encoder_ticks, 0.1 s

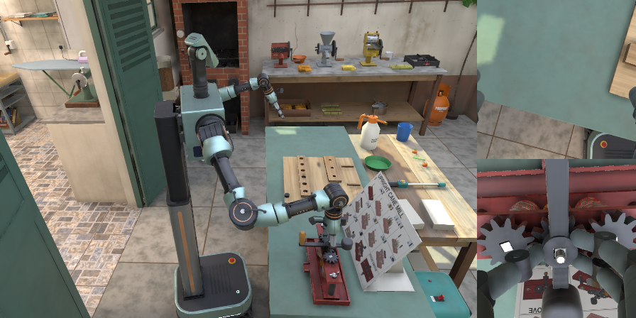R joints 12 56 90 56 -100 -77, 460 -527 158, 3 1 -100, 23 97 1, 22, tips 0 -18 144, 12 20 146, -12 20 146. L joints 14 62 102 -120 83 -79, 542 488 253, 44 0 -90, 0 -100 0, 126, tips 0 75 145, 12 -74 147, -12 -74 147. Torso joints 823. Base. Camera 8 -1334 1100, 12 84 -53, 99 -17 -4
2187,2684,3071,2687,908,1173,22,0,-18,144,12,20,146,-12,20,146,2204,2754,3210,687,2996,1147,126,0,75,145,12,-74,147,-12,-74,147,823,0,0,2048

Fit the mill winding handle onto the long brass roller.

2188,2683,3071,2687,908,1173,24,0,-20,144,12,22,146,-12,22,146,2204,2753,3209,686,2997,1146,126,0,75,145,12,-74,147,-12,-74,147,823,0,0,2048
